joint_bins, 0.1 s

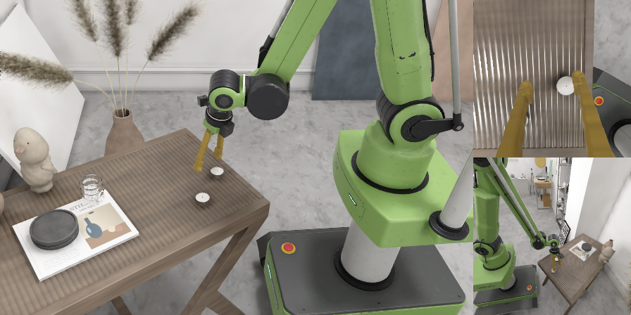R joints 8 22 159 -10 81 -138, 520 -113 62, 11 -19 -98, -76 -65 3, 64. Torso joints 8. Camera 616 851 830, -14 -78 -61, -99 13 7

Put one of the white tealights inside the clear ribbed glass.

133 127 128 136 129 110 170 128
